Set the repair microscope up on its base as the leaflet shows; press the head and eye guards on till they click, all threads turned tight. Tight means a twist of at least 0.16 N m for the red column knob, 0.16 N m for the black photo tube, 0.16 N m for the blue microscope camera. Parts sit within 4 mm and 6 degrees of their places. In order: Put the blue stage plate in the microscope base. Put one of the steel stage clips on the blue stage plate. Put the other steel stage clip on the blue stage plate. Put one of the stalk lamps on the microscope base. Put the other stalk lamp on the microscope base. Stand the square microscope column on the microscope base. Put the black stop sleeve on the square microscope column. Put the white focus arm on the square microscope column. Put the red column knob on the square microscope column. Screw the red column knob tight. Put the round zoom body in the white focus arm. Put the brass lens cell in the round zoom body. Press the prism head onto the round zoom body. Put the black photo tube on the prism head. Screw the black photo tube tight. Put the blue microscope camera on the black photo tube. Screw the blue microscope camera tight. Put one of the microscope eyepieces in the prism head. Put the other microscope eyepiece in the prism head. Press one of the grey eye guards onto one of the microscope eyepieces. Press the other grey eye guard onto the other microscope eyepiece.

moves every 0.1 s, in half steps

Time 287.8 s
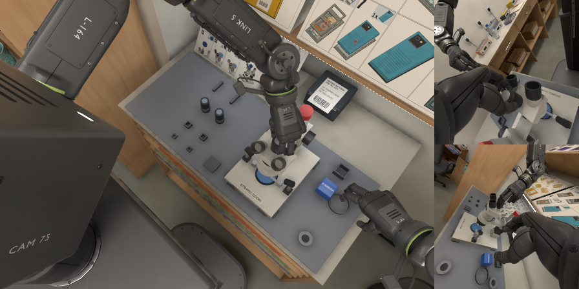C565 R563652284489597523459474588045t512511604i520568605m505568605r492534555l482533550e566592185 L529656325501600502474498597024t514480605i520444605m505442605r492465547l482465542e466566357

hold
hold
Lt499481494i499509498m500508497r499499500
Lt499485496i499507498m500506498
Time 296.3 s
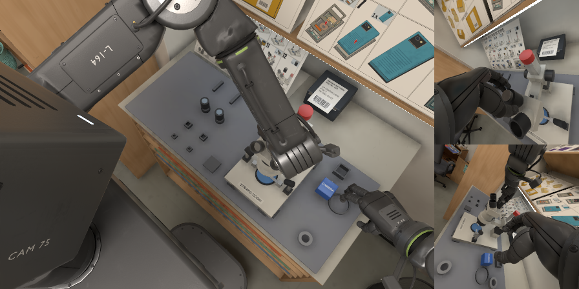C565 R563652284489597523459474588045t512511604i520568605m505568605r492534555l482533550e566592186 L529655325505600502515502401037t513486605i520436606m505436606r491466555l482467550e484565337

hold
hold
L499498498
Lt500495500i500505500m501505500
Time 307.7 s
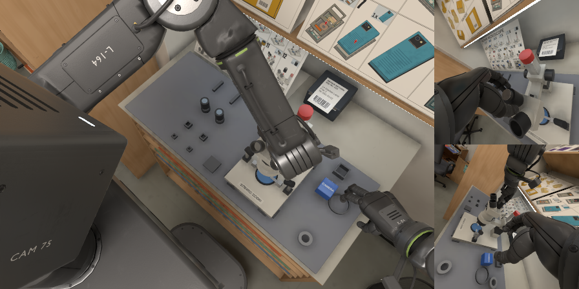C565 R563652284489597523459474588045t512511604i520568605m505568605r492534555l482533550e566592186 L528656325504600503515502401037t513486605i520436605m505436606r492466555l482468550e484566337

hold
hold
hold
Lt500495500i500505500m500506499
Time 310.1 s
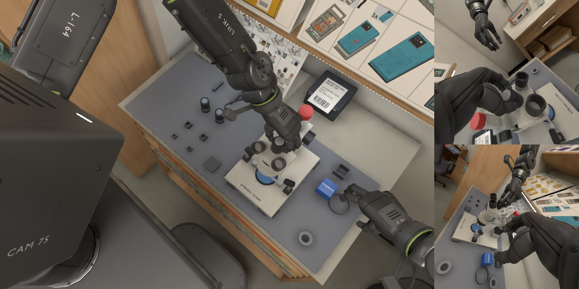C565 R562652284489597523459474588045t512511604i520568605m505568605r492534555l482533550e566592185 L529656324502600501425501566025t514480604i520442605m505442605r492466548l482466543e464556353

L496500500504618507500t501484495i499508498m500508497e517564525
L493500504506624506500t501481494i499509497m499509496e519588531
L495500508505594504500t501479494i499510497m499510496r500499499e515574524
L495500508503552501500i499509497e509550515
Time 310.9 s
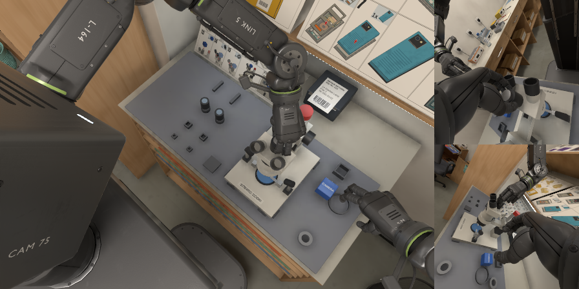C565 R563652284489597523459474588045t512511604i520568605m505568605r492534555l482533550e566592185 L529656325501600503483497599025t514480605i520442606m505442605r492464547l482465542e467570358

Lt500491498i499504499m500504499
L497498499500496500500t500498500i500501500m499501500
L497498499500478500500t501501500i500499500m499500500e484504512
L497498499499440498500t501501500i500498500m500499500
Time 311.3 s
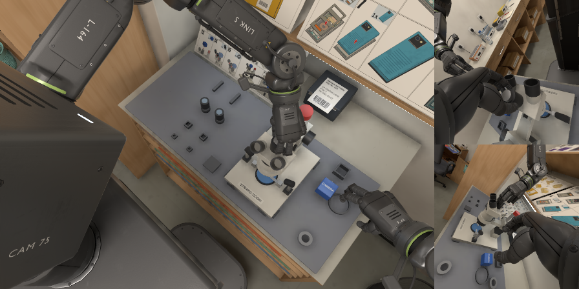C565 R563652284489597523459474587045t512511604i520568605m505568605r492534555l482533550e566592185 L529656325500600503476497597028t513482605i520441606m505441606r492464547l482465542e466570358

L496498500498406497500t501502500i500498500m500498500
L495498499497384495500t501502500i500497500m500497500
L495498499497376495500t500504500i500496500m500495500r500500501l500501502
L498496497495374496500t499503500r500502505
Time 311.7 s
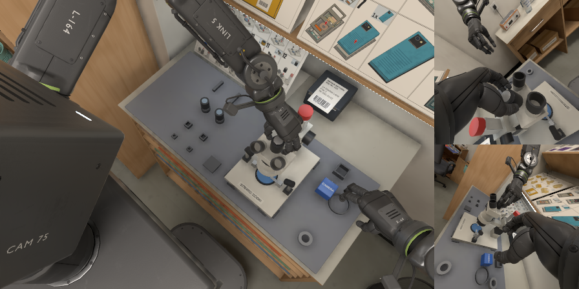C565 R562652284489597523459474588045t512511604i520568605m505568605r492534555l482533550e566592185 L529656324500600501422500562035t514485605i520437606m505437606r492464548l482465543e462561357

L498496501497374495500r500501503l501502505e526436442
L498498504497374495500r500502505l500501503e525464457
L494502509501372497500r500501504e520500483
L491504508499374498500t499499500r500501504l500500501e517540513
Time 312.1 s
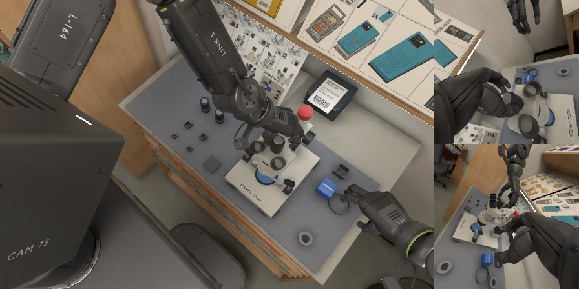C565 R563652284489597523459474588045t512511604i520568605m505568605r492534555l482533550e566592186 L530655324504600499400504502038t513487605i520436606m505435606r492466553l482467547e465553350

L489502505500374500500r500500502l500500501e520576532
L489502502498374501500t500498500r500500502e532584525
L488502500498374501500t500499500r500500501l500500501e552570496
L491502496497374499500l500500501e568538461
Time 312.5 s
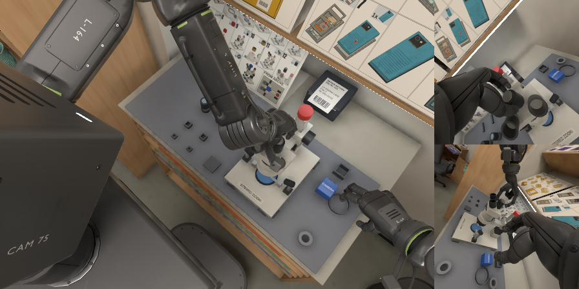C565 R562652284489597523459474588045t512511604i520568605m505568605r492534555l482533550e566592186 L529656326504600500431503427037t512485605i520436606m505435606r492466555l482467548e470565353

L494500494499374498500l500500501e574520441
L497498495499374498500l501501502e571508428
L497498495499390498500e559496428
L497498495499426498500l501500501
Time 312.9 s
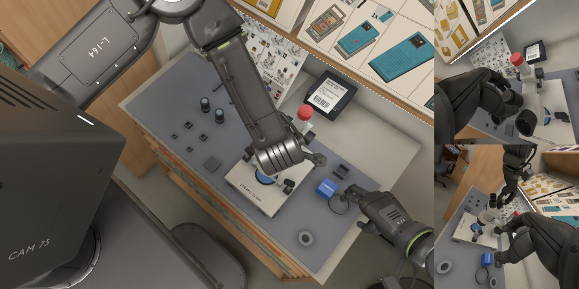C565 R563652284489597523459474588045t512511604i520568605m505568605r492534555l482533550e566592186 L529656325504600502493502400037t512486605i520436606m505435606r492466555l482468550e481567343

hold
hold
hold
hold
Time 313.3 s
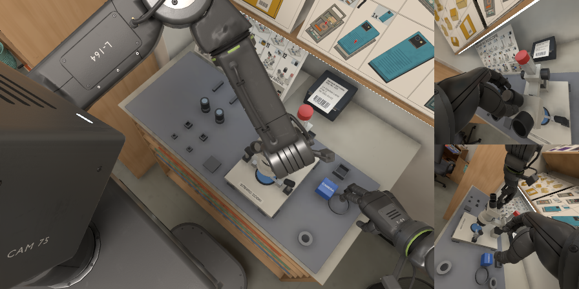C565 R562652284489597523459474588045t512511604i520568605m505568605r492534555l482533550e566592186 L529656325504600502503502400037t512486605i520436606m505435606r492466555l482467550e483566340

L497500499500502500500t500497500i500503500m500502500
L497500499500504500500t500494500i500506500m500506500
L497500499500506500500i500506500
L497498502500512500500t500494500i500506500m500506500
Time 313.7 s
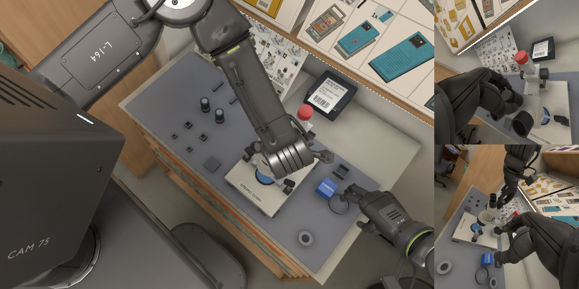C565 R563652284489597523459474588045t512511604i520568605m505568605r492534555l482533550e566592186 L529656325504600502501502400029t512482605i520440606m505440606r492466555l482467550e483566340

L497498502500542500500t500500499i499502500m500506500e482508528
L497498499501574502500t501487497i499507498m500506498r500500499l500500499
L497500499503598501500t502474491i498512496m500511495r500500497l500500498
L497498499504610502500t503465485i498517494m500515492e442498559
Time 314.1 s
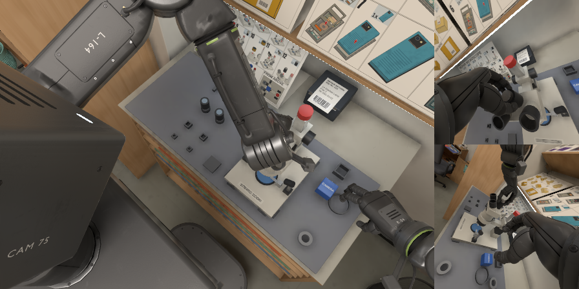C565 R563652284489597523459474587045t512511604i520568605m505568605r492534555l482533550e566592186 L529656325504600502467503406025t513480604i520443605m505443605r492466555l482467549e479566345

L496498498502612503500m500514493l500500498e425524581
L497498499502614503500m500515494r500500498l501500498e413536588
L496498500501614502500t503467486i498517494m500515493r500500498
L496498500503614501500m500516493r500500498l500500498
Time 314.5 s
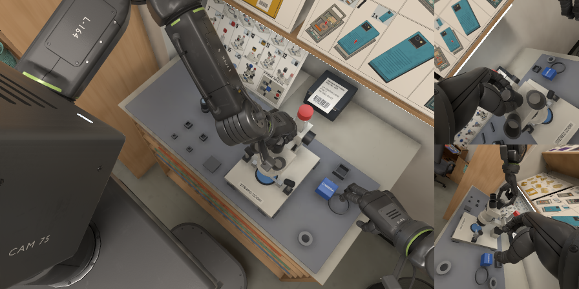C565 R562652284489597523459474588045t512511604i520568605m505568605r492534555l482533550e566592185 L529656325502600501412502453023t513479604i521443605m505442605r492466551l483467546e466569358

L497498499503614501500e441478527
L497498499503610501500r500500498l500500498e467452499
L497498499501596502500
L497496502501580502500
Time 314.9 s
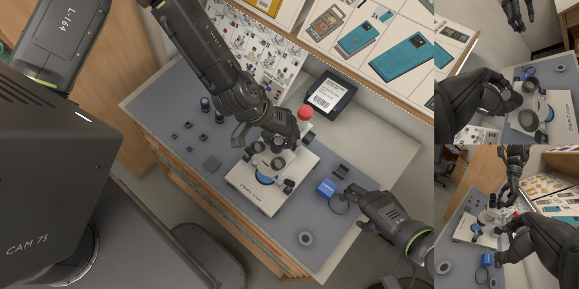C565 R562652284489597523459474588045t512511604i520568605m505568605r492534555l482533550e566592185 L529656325501600501401501513023t513479604i521443605m506443605r492466549l482467544e459563360

L497496499501570502500r500499498l500499499
L497496499501564502500
L498496497500556500500
L496496498500550500500e521488478
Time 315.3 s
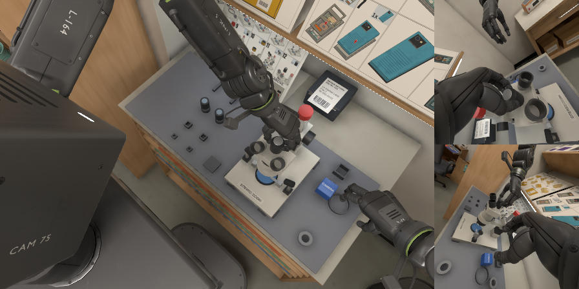C565 R563652284489597523459474588045t512511604i520568605m505568605r492534555l482533550e566592185 L529656325501600501412501547023t518479604i521443605m505444605r492466548l482466544e462556354

L494498499501544502500t497466485m499513494r499499499l500499499e512502493
L496500500500490500500t495467485
L496500500500476500500
Lt493467486r500499499
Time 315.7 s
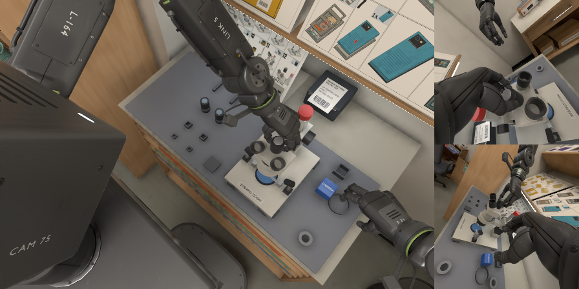C565 R563652284489597523459474588045t512511604i520568605m505568605r492534555l482533550e566592185 L529656325501600501412500548023t517479604i521442605m504444605r491465547l482465543e463556353

L497498499
hold
L497498499500506500500
L497498499500522500500
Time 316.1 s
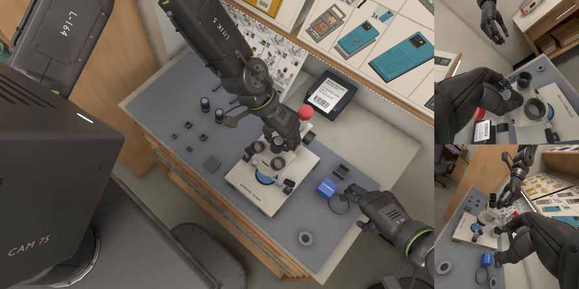C565 R563652284489597523459474588045t512511604i520568605m505568605r492534555l482533550e566592185 L529656325501600501412500547023t516479604i521442605m503444605r492464547l482465543e463556353

L497498499500534500500
L497498499500530500500t495467486
hold
hold
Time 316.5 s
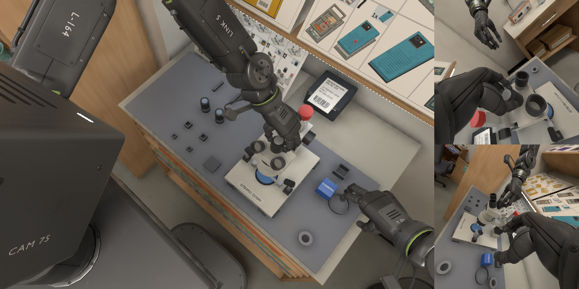C565 R563652284489597523459474588045t512511604i520568605m505568605r492534555l482533550e566592185 L529656325501600501420500560023t516479604i521443605m503444605r492464547l482465543e463557353

Lt494468485m502514494
hold
Rt500499500i500501500m500501500 Lt497471488i497515495m501513494
R500512507499496498500t500493500i500507500m500507500 Lt496486496i498507498m500506497
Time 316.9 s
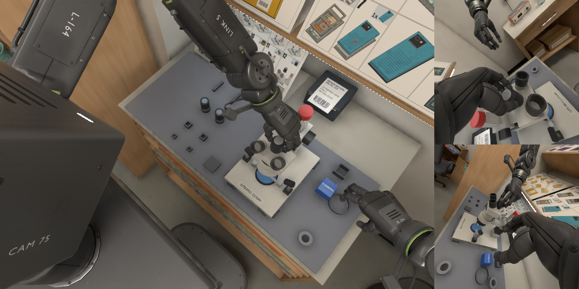C565 R563652284489597523459474587045t512510604i520568605m505569605r492534555l482533550e566592185 L529656325501600501420500560023t516479604i521443605m503444605r492464547l482465543e463557353

R502530518496492498500t500489500i500511500m500510500 L497500499t500500501i499500500m499500500
R505554535492486495500i500509500m500509500e538500570 L497500499t500501500i500499500m500499500
R508574547489482493500e541514590 L497498499t500501500i500498500m500498500e502500499
R508590556488478491500e540532604 Lt500501499i501498500m500498500e502500499
